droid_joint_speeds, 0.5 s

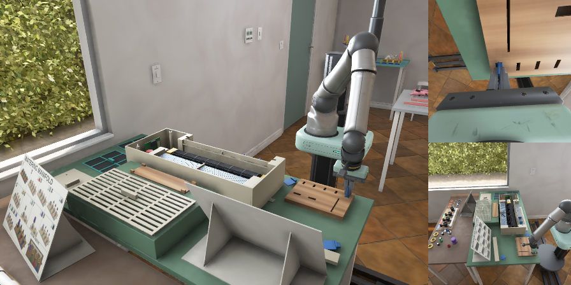R joints -43 38 -16 116 25 39 8, 398 230 30, -18 2 -98, 0 -100 -2, 3. Torso joints 499. Base. Camera 1522 414 688, -74 -54 -40, -58 82 -2

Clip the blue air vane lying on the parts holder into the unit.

[0.00, -0.28, -0.11, 0.05, -0.16, 0.23, 0.05, 1.00, 0.000, 0.000, 0.000, 0.000]
